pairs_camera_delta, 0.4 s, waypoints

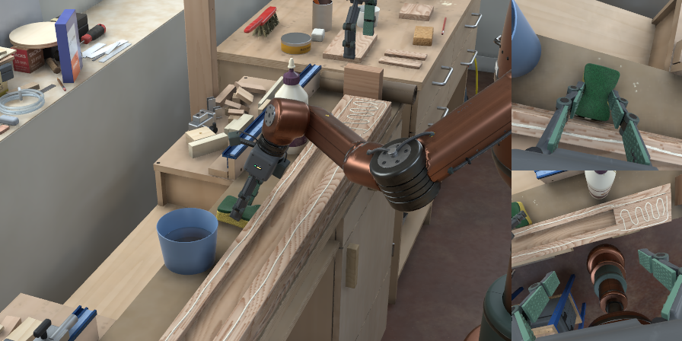R 239 -287 1970, 2 86 51, 39 -48 79, 138. L -29 78 1941, -34 71 61, 39 -48 78, 48. Camera 2021, -2 -86 -51

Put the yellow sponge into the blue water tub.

R: position x=+0 y=+0 z=+0 | L: position x=+0 y=+2 z=+0 rotation rx=-0.2 ry=+0.1 rz=-0.1 grip=-1
